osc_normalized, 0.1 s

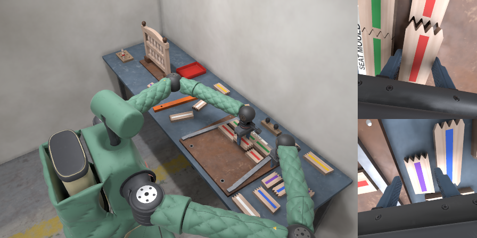R 781 -244 819, 0 0 -100, 5 -100 0, 63. L 764 18 812, 0 0 -100, -100 -6 0, 54. Camera -50 -843 2068, 32 66 -68, 88 -48 -6

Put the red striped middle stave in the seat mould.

[-0.027, -0.004, -0.018, 0.001, 0.000, 0.007, -0.14, 0.000, -0.002, -0.022, 0.000, 0.000, 0.000, 0.25]
